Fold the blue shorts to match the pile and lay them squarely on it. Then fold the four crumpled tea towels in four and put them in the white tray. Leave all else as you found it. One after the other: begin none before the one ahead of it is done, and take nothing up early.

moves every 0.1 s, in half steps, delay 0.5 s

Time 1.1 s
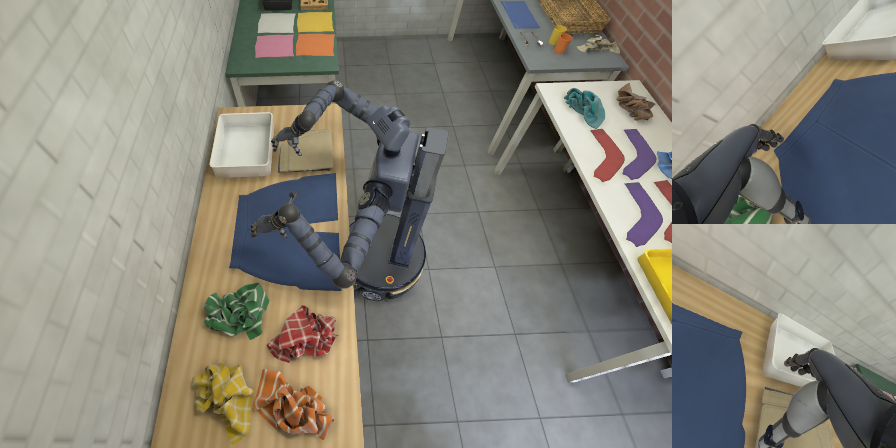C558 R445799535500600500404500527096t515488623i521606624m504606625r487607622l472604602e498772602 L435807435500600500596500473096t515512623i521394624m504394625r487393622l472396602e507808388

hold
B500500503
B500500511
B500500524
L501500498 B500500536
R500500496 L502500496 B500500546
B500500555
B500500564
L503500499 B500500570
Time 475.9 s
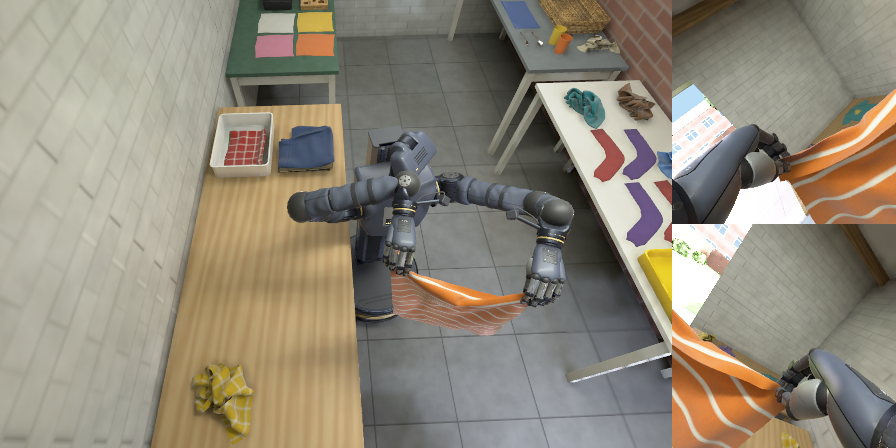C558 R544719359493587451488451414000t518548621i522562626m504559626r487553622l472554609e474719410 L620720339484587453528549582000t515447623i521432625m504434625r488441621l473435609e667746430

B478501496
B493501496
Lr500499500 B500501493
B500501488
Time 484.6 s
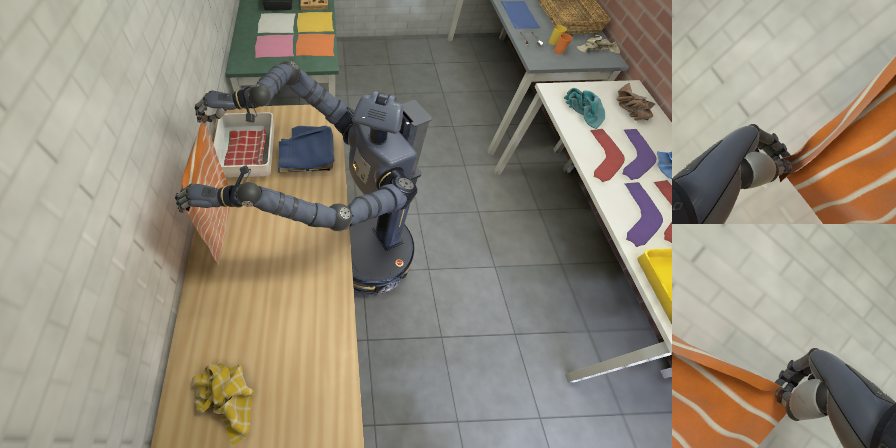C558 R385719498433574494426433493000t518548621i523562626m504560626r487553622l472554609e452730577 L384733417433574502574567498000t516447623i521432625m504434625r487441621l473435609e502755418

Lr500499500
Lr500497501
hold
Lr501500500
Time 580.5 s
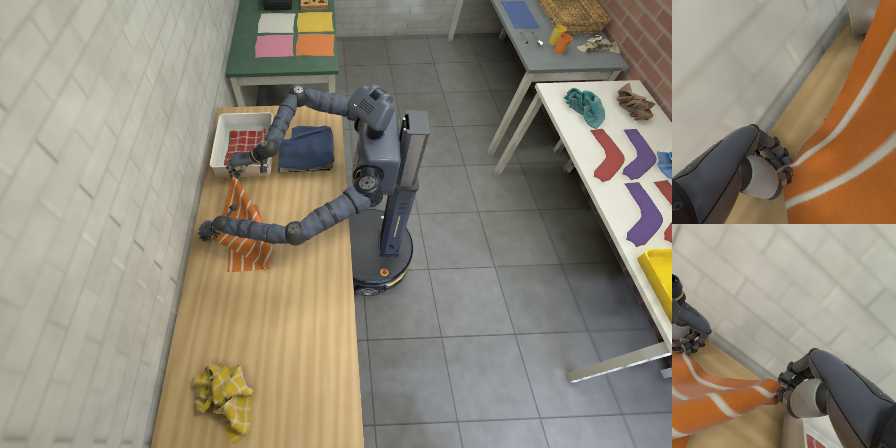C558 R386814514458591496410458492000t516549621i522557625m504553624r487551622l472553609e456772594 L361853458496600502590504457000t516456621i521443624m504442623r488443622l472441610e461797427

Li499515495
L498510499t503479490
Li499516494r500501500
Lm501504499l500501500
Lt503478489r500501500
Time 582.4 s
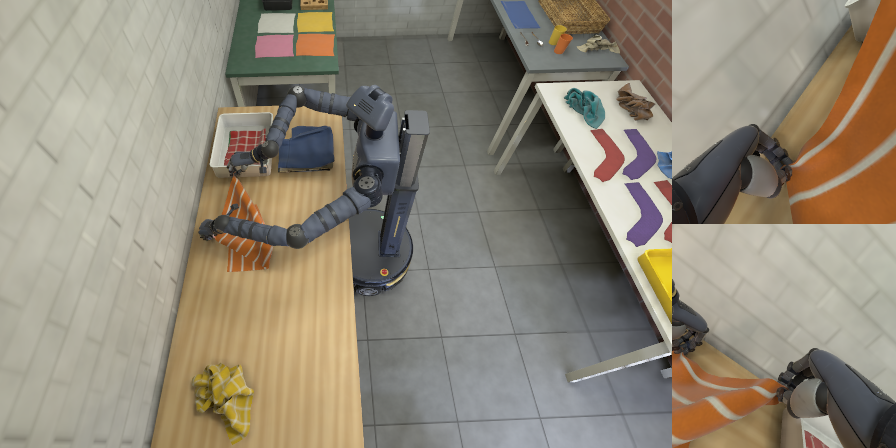C558 R389810512458591499409458498000t516549621i522557625m504553624r487551622l472553609e456770591 L363845458489599505591512460000t514455622i519442625m504445624r488448622l473446610e465795421

R519480503501508503500 L519436485505500512500
R518482504501508503500e503484495 L520436483504500511500
R516482504501508503500e504480496 L519438480504500509500t504477489
R516482504502506501500 L519438480506500510500
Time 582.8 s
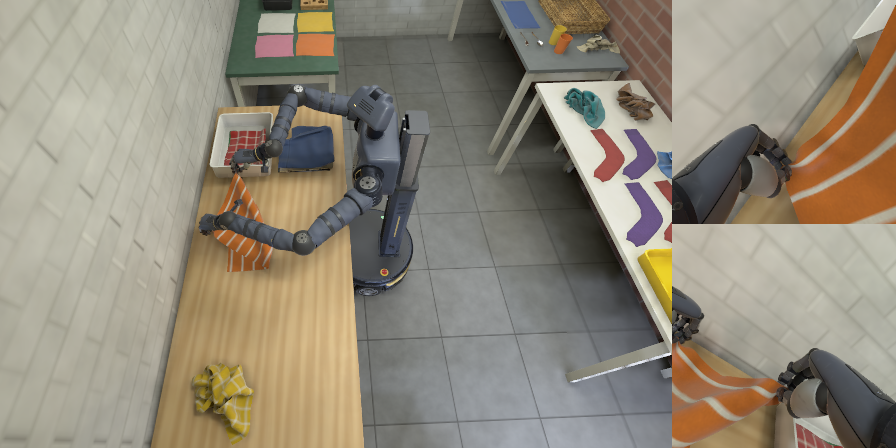C558 R392804513457590502410457504000t516549621i522557625m504553624r487551622l472553609e457767590 L367830455480598509589522461000t514455622i519442625m504445624r488448622l473446610e471790412

R518482504500506500500 L521438481505500512500m501505498r500501500
R518478504499508502500 L521438481505500512500t504477488m501506498l500501500
R518478504501508503500t503520489m501495498 L522438482505500512500
R519476503502508501500 L521436484505502512500i500519492m500506497
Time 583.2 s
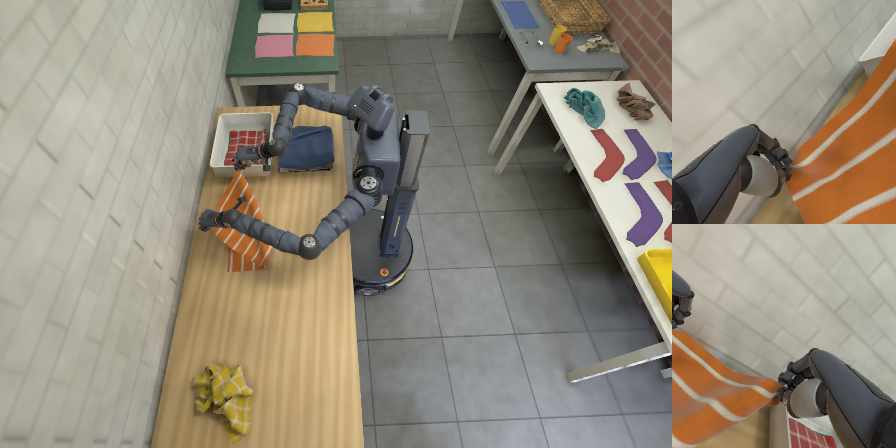C558 R396800513455589505411455509000t516549621i522557625m504553624r487551622l472553609e457763589 L370817452472595512587530462000t515455622i520442626m504445624r488448622l473446610e477787406

R521474504500508500500 L523438485504502509500
R521470504499506502500 L522438487504500509500e526482484
R521468504501506503500 L523436489504500509500
R523460503 L523436494504500506500i496518493
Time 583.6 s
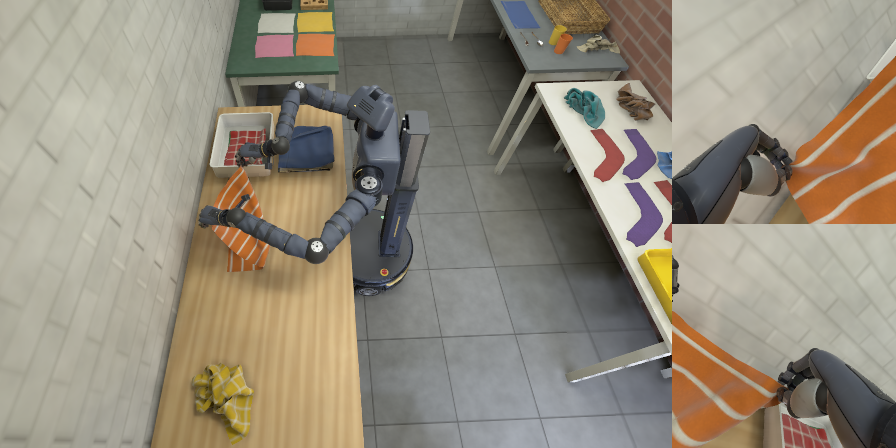C558 R399797514455589507412454513000t516549621i522557625m504553624r487551622l472553609e458761588 L374805448465592515585538463000t515455622i520442626m505445624r488449622l473447610e483785401

R524454501 L526438493
R524448501501500503500e513468504 L528438494
R526440502e516464504 L528438494500498500500t502477488i496519492m500505498
R526436502e517464502 L527438495501498503500r500501500
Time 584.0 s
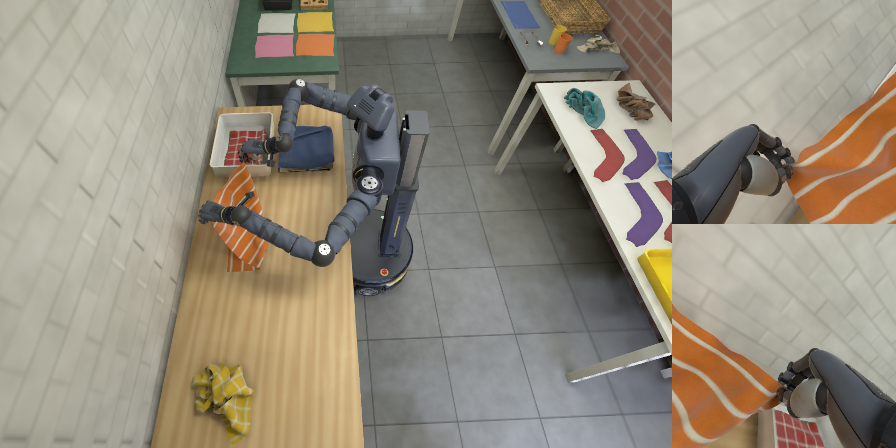C558 R404790515454588509413453517000t516549621i522557625m504553624r487551622l472553609e459757587 L379791446458589518581546464000t517454622i524442626m504446624r488449622l473447610e489781397

R526436502e515466501 L527442495
R523436503e516468499 L527444495l500501500
R523438503501500503500e521464499 L527444495
R524438501e531450500 L526444497501500503500
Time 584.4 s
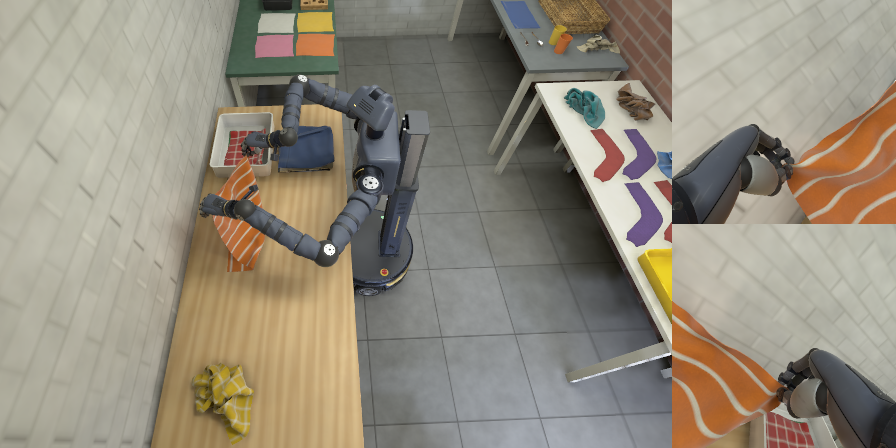C558 R409779515453588510414452517000t516549621i522557625m504553624r487551622l472553609e462751587 L384778444457588519581547465000t517454622i523442626m504446624r488449622l473447610e491778396

R526434502e532446498 L528442498
R526434502e534450499 L529438496
R526438502499500502500e538450499 L526436497500498500500
R523438503e536456500 L525438499
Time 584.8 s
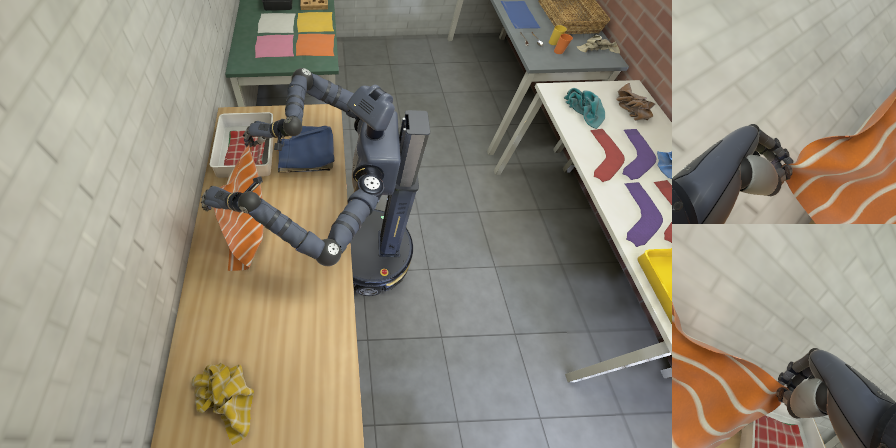C558 R415764516452587510415451517000t516549621i522557625m504553624r487551622l472553609e465744587 L391764443456588519581548466000t516454622i522442626m504447624r488450622l473448610e493775396

R525436504e528466498 L525438499
R526436502e524472496 L526436497
R526438502500498500500e536464495 L528436498
R526438502e542460496 L526436497500498500500
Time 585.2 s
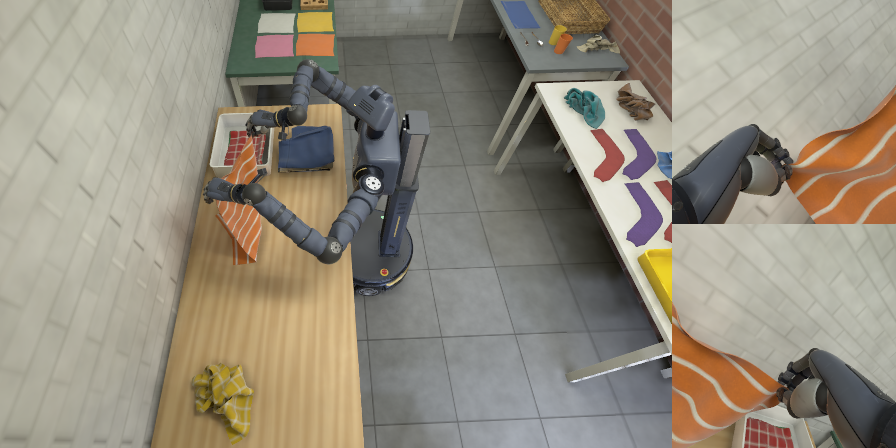C558 R420750516451587510415450517000t516549621i522557625m504553624r487551622l472553609e473732587 L396751442455587519580549466000t516454622i522442626m504447624r488450622l473448610e493771396

R526436502e537468494 L527438500
R526436502e529476492 L527436500
R523438503e525480490 L525436499
R521444502e522482491 L521444499
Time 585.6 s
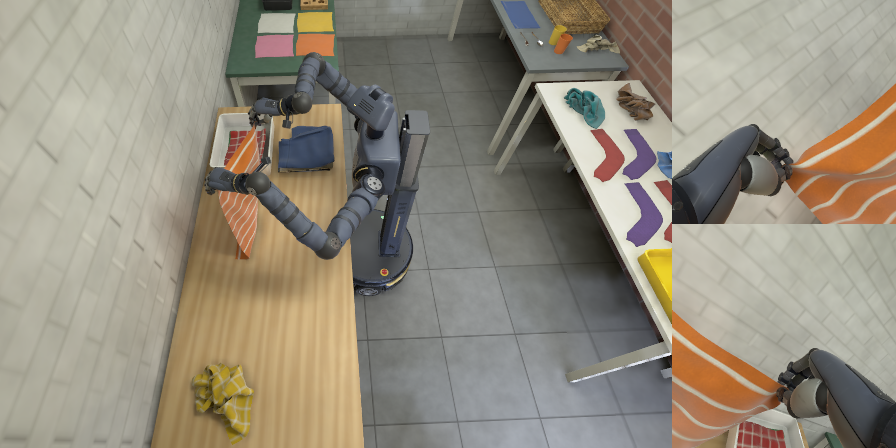C558 R425737516451587509415450517000t516549621i522557625m504553624r487551622l472553609e480725587 L402738442455587519581549467000t516454622i522442626m504447624r488450622l473448610e492765398

R517456502500498500500 L518456500500498500500
R511472501 L511472501
L504488502
R500498500
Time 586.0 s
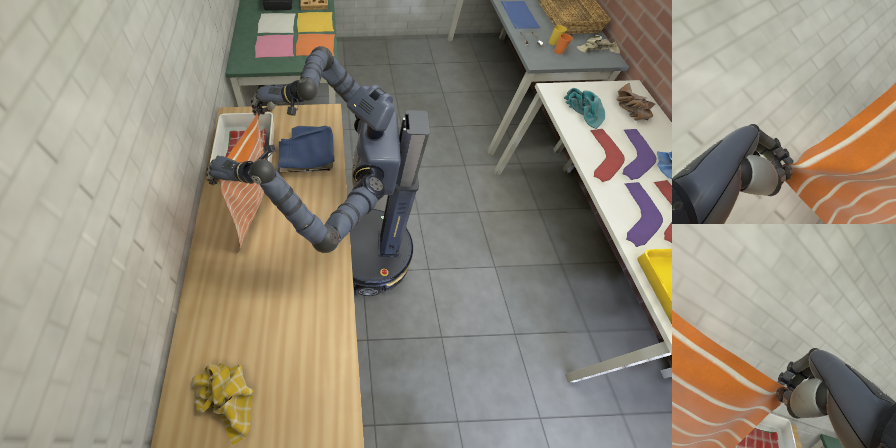C558 R430725517451587509415450517000t516549621i522557625m504553624r487551622l472553609e486719585 L407726441455587518581549467000t516454622i522442626m504447624r488450622l473448610e490759401

hold
hold
hold
hold
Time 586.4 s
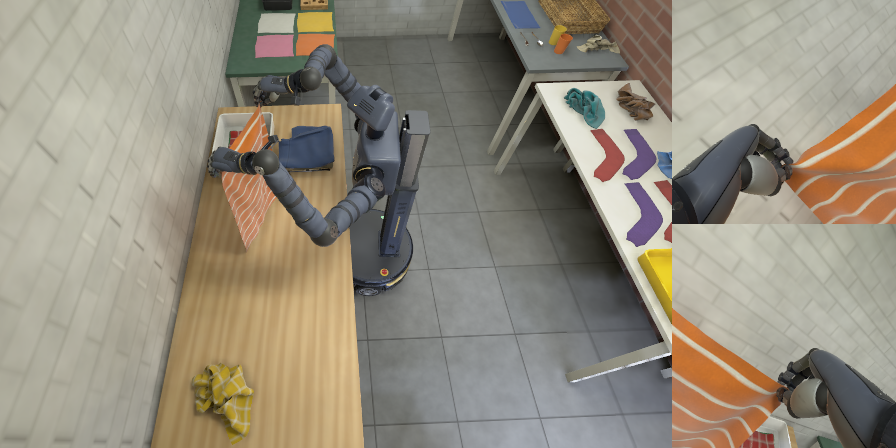C558 R433718517451587509415450516000t516549621i522557625m504553624r487551622l472553609e489717584 L409719442454587518581549468000t516454622i522442626m504447624r488450622l473448610e489755403

hold
hold
hold
hold
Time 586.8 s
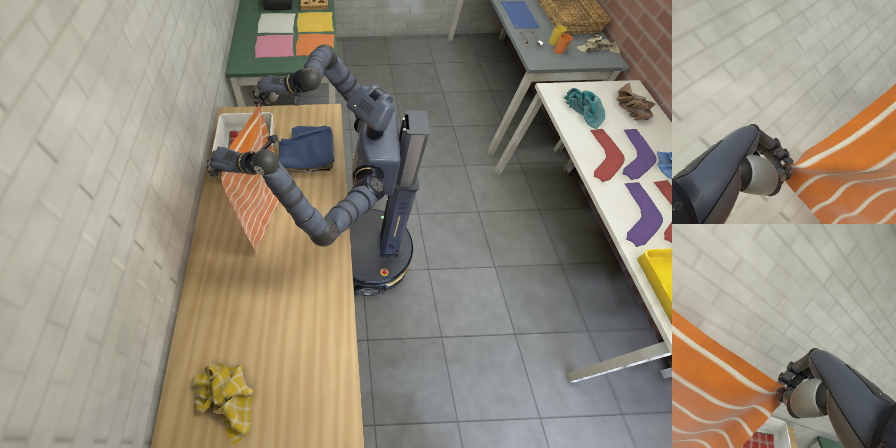C558 R433718517451587509415450516000t516549621i522557625m504553624r487551622l472553609e489717584 L409719442454587518581549468000t516454622i522442626m504447624r488450622l473448610e489755403

hold
hold
hold
hold
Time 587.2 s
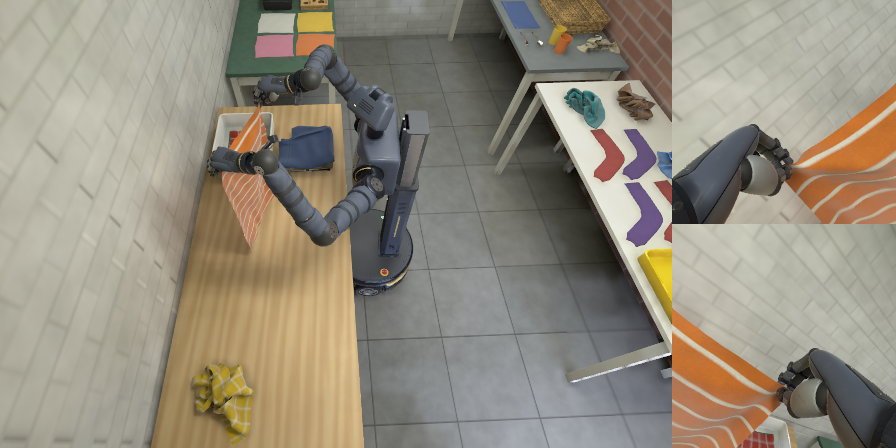C558 R433718517451587509415450516000t516549621i522557625m504553624r487551622l472553609e489717584 L409719442454587518581549468000t516454622i522442626m504447624r488450622l473448610e489755403

hold
hold
hold
hold
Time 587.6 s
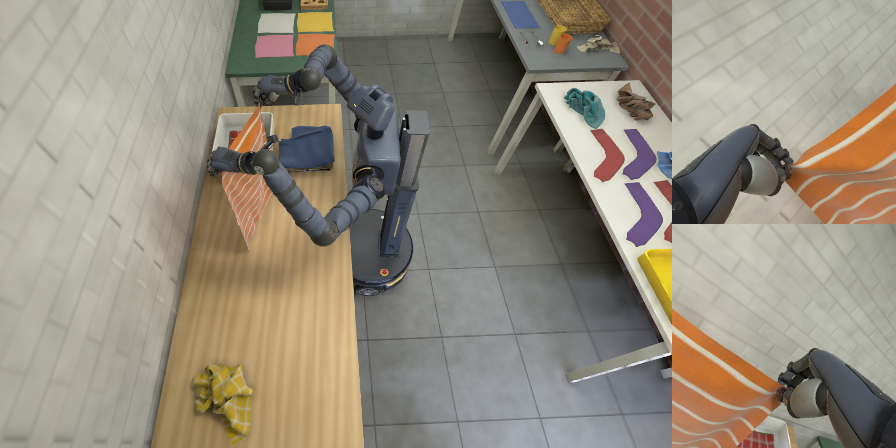C558 R433718517451587509415450516000t516549621i522557625m504553624r487551622l472553609e489717584 L409719442454587518581549468000t516454622i522442626m504447624r488450622l473448610e489755403

B500500503
B500500513
B499500528
R502500496 L503500495 B499500543
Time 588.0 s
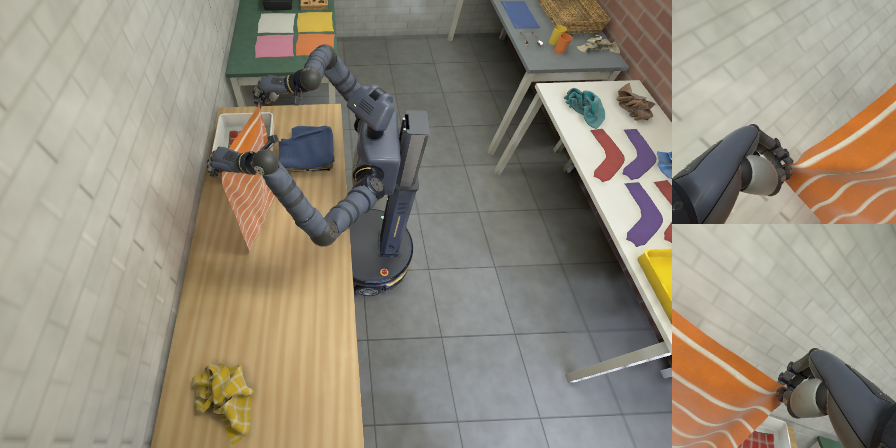C558 R433718517451587509415450516000t516549621i522557625m504553624r487551622l472553609e489717584 L409719442454587518581549468000t516454622i522442626m504447624r488450622l473448610e489755403

B498500556
L505498494 B498500565
B498500571
R502498501 B498500573
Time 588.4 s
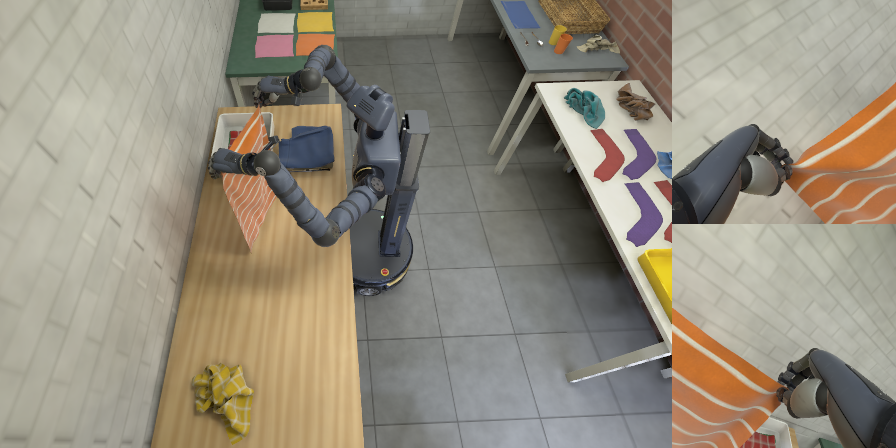C558 R433719511451587506414450511000t516549621i522557625m504553624r487551622l472553609e487717582 L414719435454587515583549472000t516454622i522442626m504447624r488450622l473448610e494755401

B498500571
B498500565
R502500501 B498500555
B499500543
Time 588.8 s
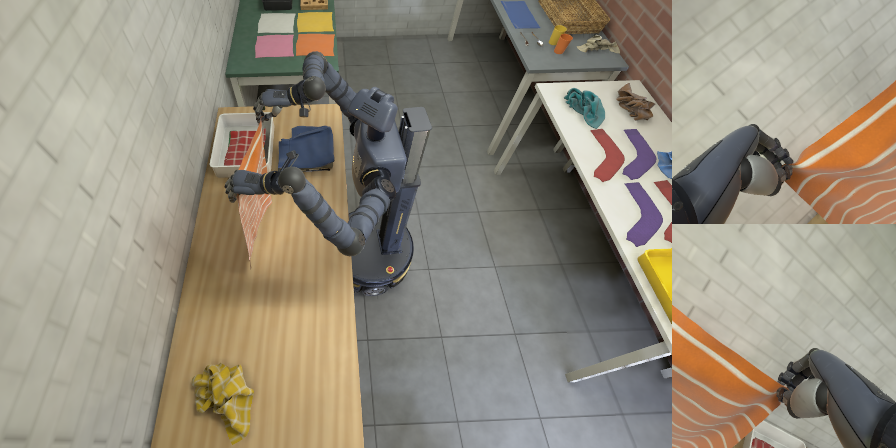C558 R439719487450587496413450494000t516549621i522557625m504553624r487551622l472553609e478717569 L435719408451587506587549489000t515454622i522442626m504447624r488450622l473448610e519755392

R498500504 L497500505 B499500529
R496500504 B499500514
R496500504 L494500504
R497500505
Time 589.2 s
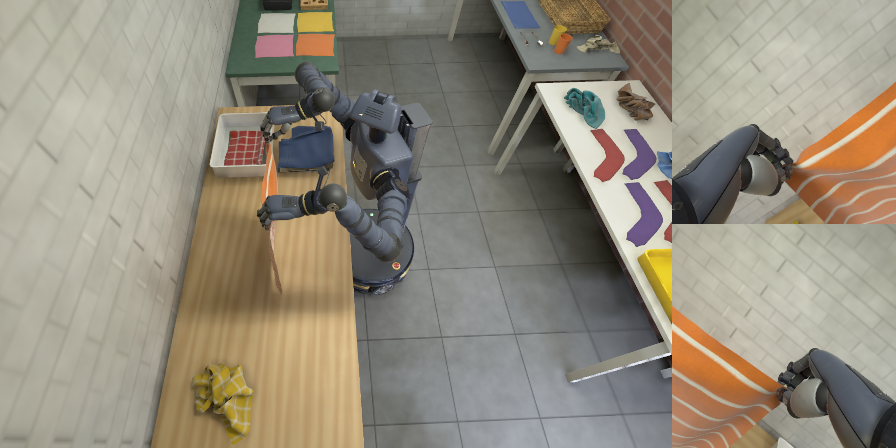C558 R448718469452587488416450480000t516549621i522557625m504553624r487551622l472553609e471717553 L457719390451587498587549504000t515454622i522442626m504447624r488450622l473448610e546755388

hold
hold
hold
hold
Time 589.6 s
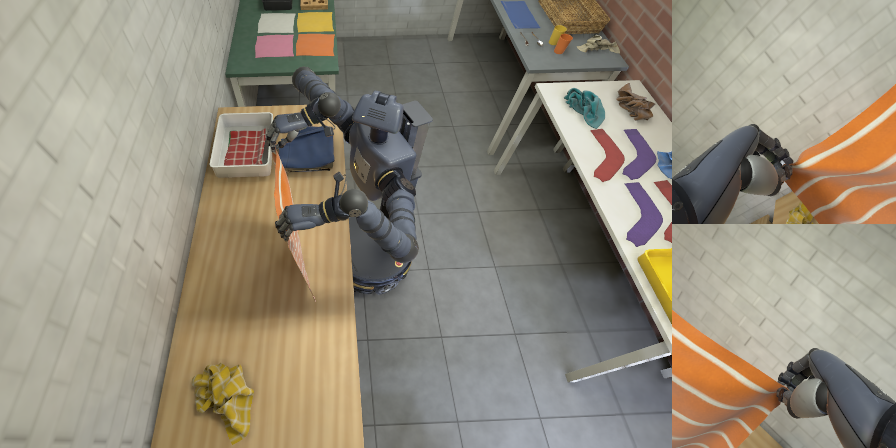C558 R451718463452587486417450475000t516549621i522557625m504553624r487551622l472553609e470717549 L465719386451587495587549509000t515454622i522442626m504447624r488450622l473448610e553755388

hold
hold
hold
hold
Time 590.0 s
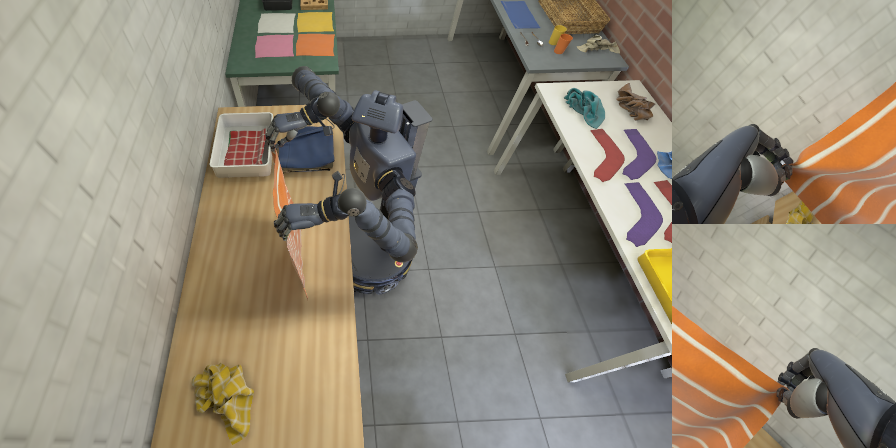C558 R451719464452587486417450475000t516549621i522557625m504553624r487551622l472553609e470717549 L464719386451587495587549508000t515454622i522442626m504447624r488450622l473448610e553755388

R505500507 L501500507500502500500
R509500518500502500500e510488516 L501500516
R513498529500506500500e521482526 L501498525500504500500
R517498533500506500500e518484527 L503496530500506500500
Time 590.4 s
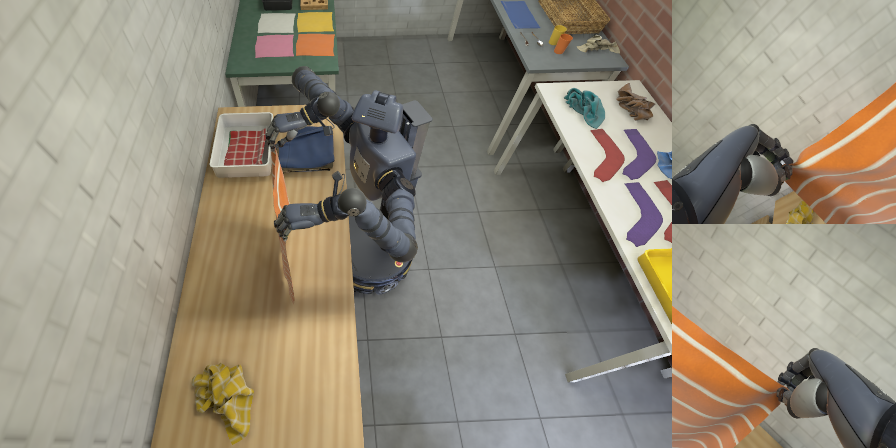C558 R450719464452587486417450475000t516549621i522557625m504553624r487551622l472553609e470717549 L464719386451587495587549508000t515454622i522442626m504447624r488450622l473448610e553755388

R518498536500506500500 L504498533500508500500
R518498536500506500500 L502498532500506500500
R519500534500506500500 L500500531500506500500
R518500536500508500500e516486526 L500498531500508500500
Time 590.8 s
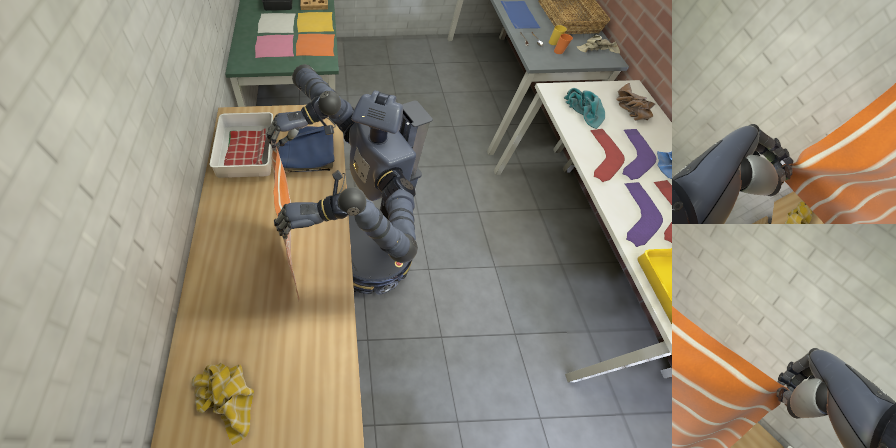C558 R452719468452587487416450478000t516549621i522557625m504553624r487551622l472553609e472715552 L464719390451587496587549506000t515454622i522442626m504447624r488450622l473448610e553755388

R518500536500508500500e527482531 L501498534500508500500
R520498537500506500500e523486529 L501498534502506501500
R520498537501506498500e513492524 L502498532501506503500
R518500536503506499500 L502498532499506502500
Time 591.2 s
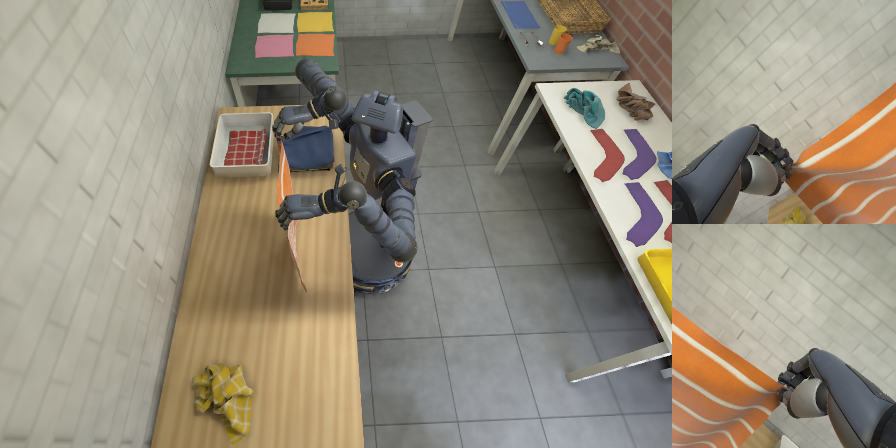C558 R456719475451587488416450481000t516549621i522557625m504553624r487551622l472553609e473713558 L464719396451587498587549503000t515454622i522442626m504447624r488450622l473448610e553755389

R516500535500506500500 L500500531500506500500
R517498533500506500500 L502500532500508500500
R518498536500508500500 L502498532500508500500
R519500534500508500500 L502498532500506500500
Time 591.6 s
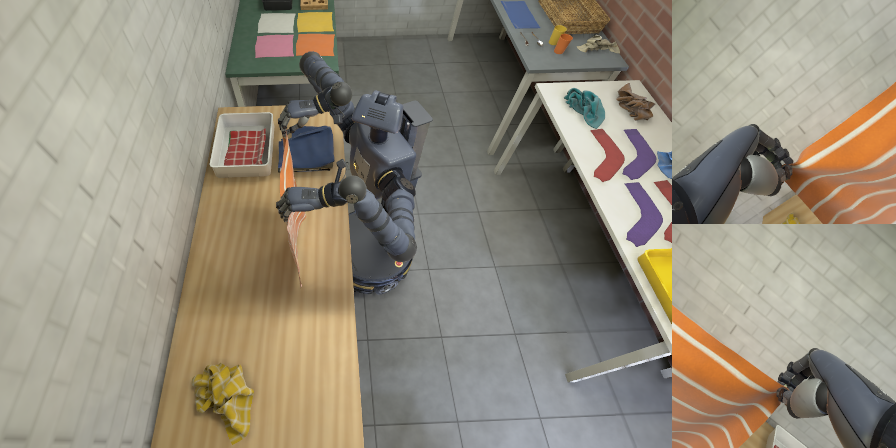C558 R460718482451587491415450485000t516549621i522557625m504553624r487551622l472553609e477711564 L464719403450587501587550498000t515454622i522442626m504447624r488450622l473448610e552755389

R515500528 L501498525500504500500
R510500521503504499500 L500498518500504500500
L500500509
R501500503
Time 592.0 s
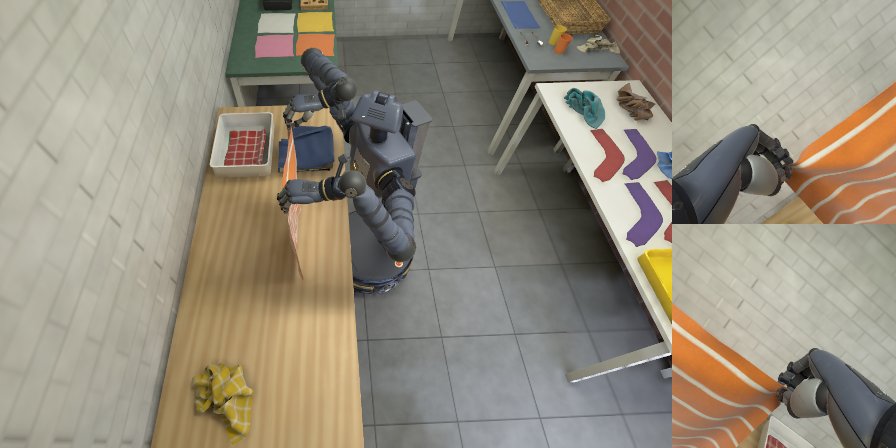C558 R464718491450587494414450490000t516549621i522557625m504553624r487551622l472553609e479710568 L465718410450587504586550493000t515454622i522442626m504447624r488450622l473448610e551754389

R500500500500500500500
hold
hold
hold
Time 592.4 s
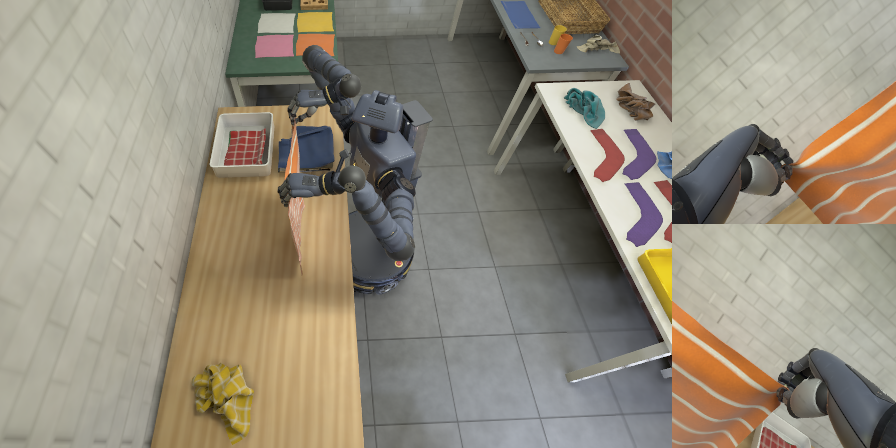C558 R466718495450587496414450492000t516549621i522557625m504553624r487551622l472553609e480709570 L465718414450587505586550491000t515454622i522442626m504447624r488450622l473448610e550754389

hold
hold
hold
hold
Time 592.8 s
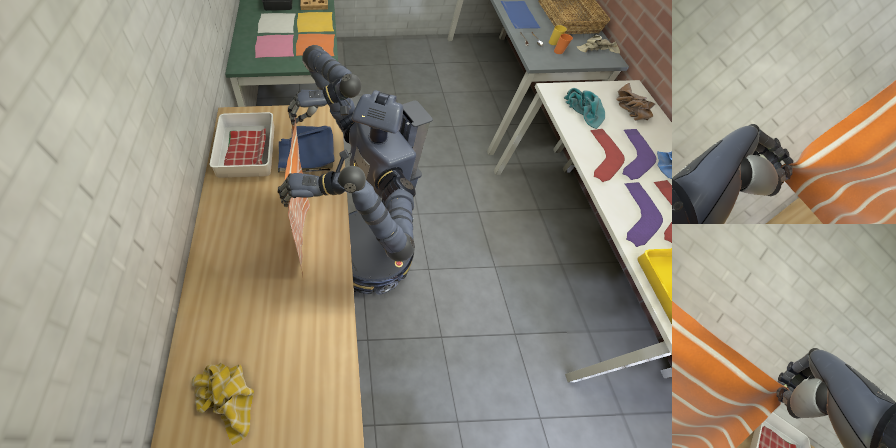C558 R466718495450587496414450492000t516549621i522557625m504553624r487551622l472553609e480709571 L465718414450587505586550491000t515454622i522442626m504447624r488450622l473448610e550754389

hold
hold
hold
hold
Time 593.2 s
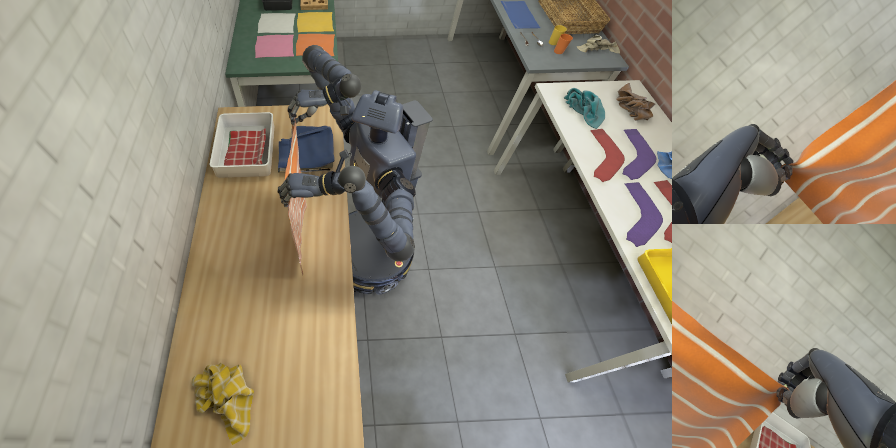C558 R466718495450587496414450492000t516549621i522557625m504553624r487551622l472553609e480709570 L465718414450587505586550491000t515454622i522442626m504447624r488450622l473448610e550754389

hold
hold
hold
hold
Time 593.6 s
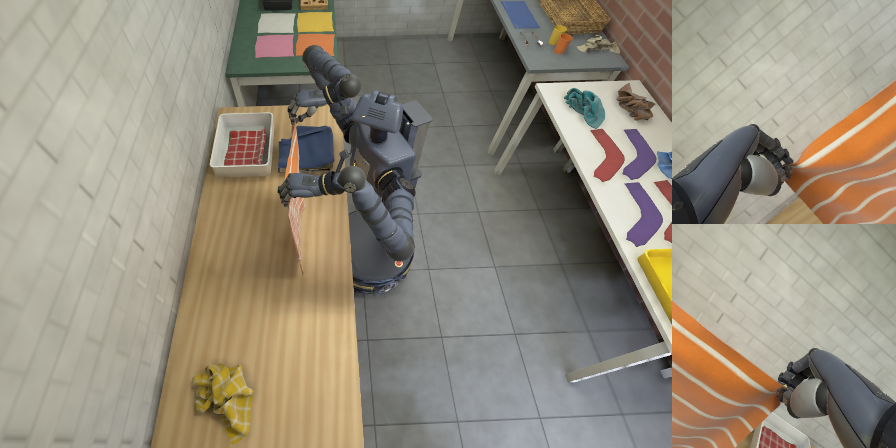C558 R466718495450587496414450492000t516549621i522557625m504553624r487551622l472553609e480709570 L465718414450587505586550491000t515454622i522442626m504447624r488450622l473448610e550754389

hold
hold
hold
hold
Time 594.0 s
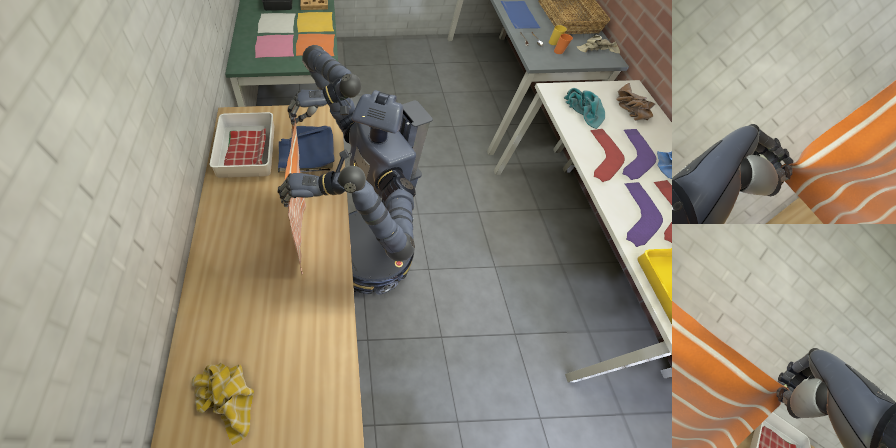C558 R466718495450587496414450492000t516549621i522557625m504553624r487551622l472553609e480709570 L465718414450587505586550491000t515454622i522442626m504447624r488450622l473448610e550754389

hold
hold
hold
hold
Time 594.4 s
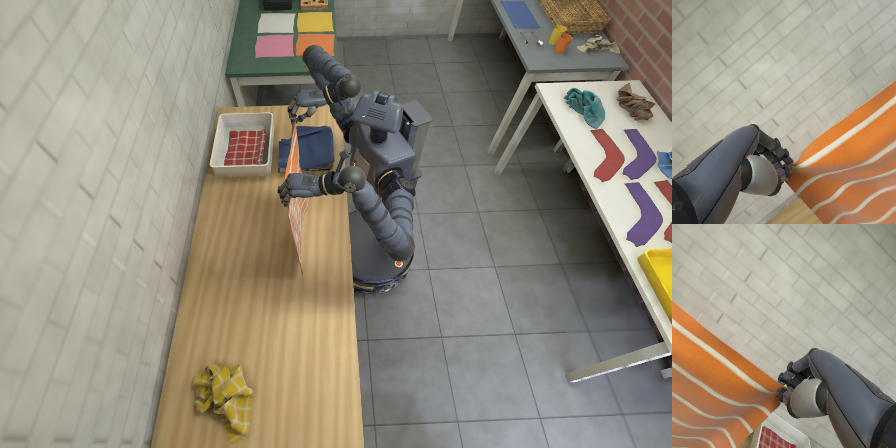C558 R466718495450587496414450492000t516549621i522557625m504553624r487551622l472553609e480709570 L465718414450587505586550491000t515454622i522442626m504447624r488450622l473448610e550754389

hold
hold
hold
hold
hold
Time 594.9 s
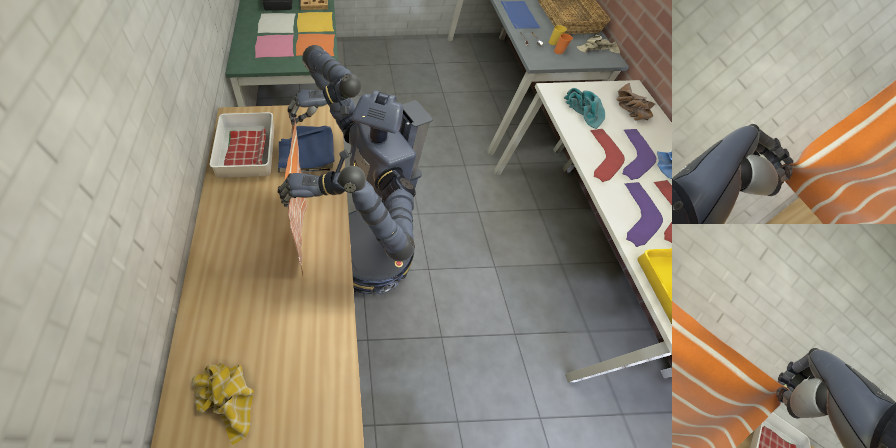C558 R466718495450587496414450492000t516549621i522557625m504553624r487551622l472553609e480709570 L465718414450587505586550491000t515454622i522442626m504447624r488450622l473448610e550754389

hold
R493510501 L494510499
R483522503 L483522498
R469532505 L469532496
R457538505e475514519 L457538496
R449536504 L449538499
R445530504 L445532502e481506502
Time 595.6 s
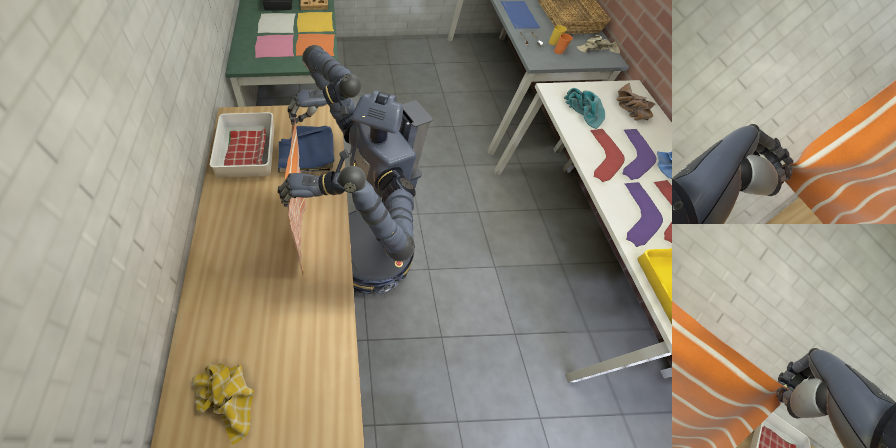C558 R465719495450587496414450492000t516549621i522557625m504553624r487551622l472553609e479710571 L464719414450587505586550491000t515454622i522442626m504447624r488450622l473448610e550754389

R443526503 L442526500
R443524503 L442522500
R443524503 L441524502
R444526501 L443526503
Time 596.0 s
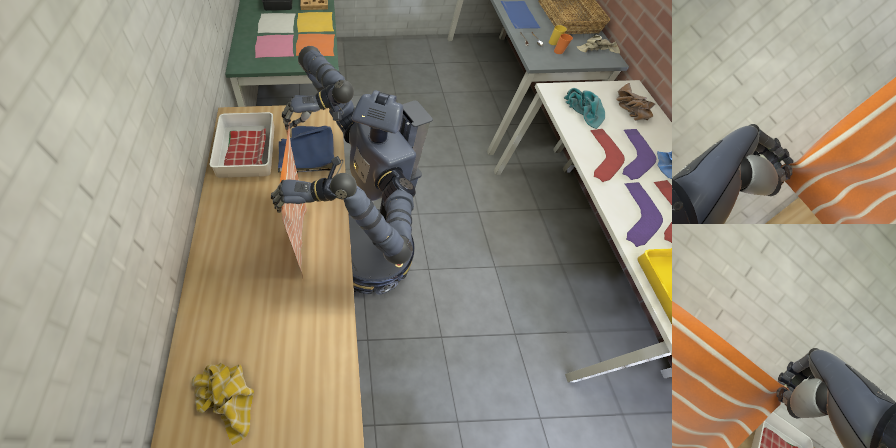C558 R457727495450587496414450492000t516549621i522557625m504553624r487551622l472553609e474713574 L456727413450587505586550491000t515454622i522442626m504447624r488450622l473448610e548758388

R446530500 L446530500
R448534501499500502500e476520513 L450534502
R452538503e478520513 L451538500
R454540502e477522511 L453540501
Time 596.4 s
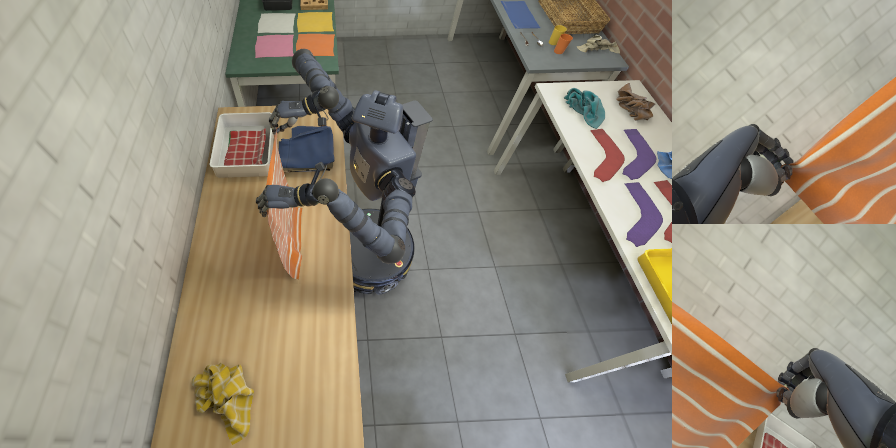C558 R444732496450587496414450492000t516549621i522557625m504553624r487551622l472553609e467717576 L443732413451587505586550491000t515454622i522442626m504447624r488450622l473448610e542758389

R454542502e476524508 L454544502
R455544500e476524508 L455544500
R457544501e478524509 L457544501
R457544501e479524507 L457544501
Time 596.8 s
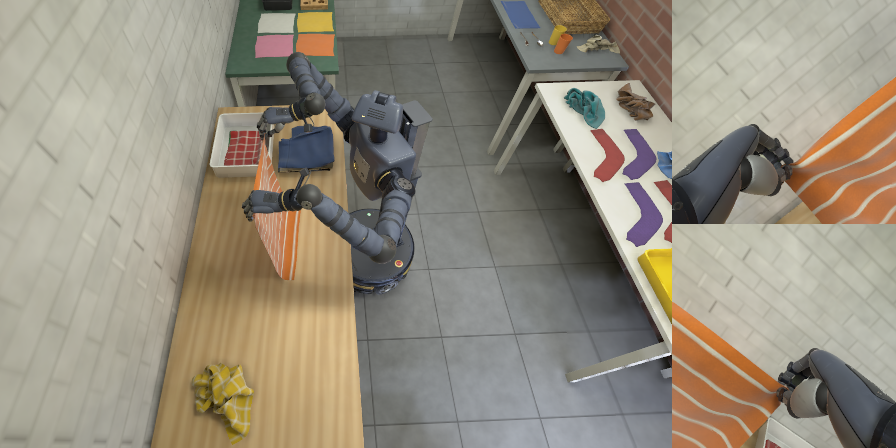C558 R432740496450587495414450492000t516549621i522557625m504553624r487551622l472553609e461722578 L431740413451587505586550491000t515454622i522442626m504447624r488450622l473448610e535761390

R456544503e479524507 L456544503
R456544503e479524507 L457544501
R457546501e479526505 L457544501
R457546501e480526504 L457546501
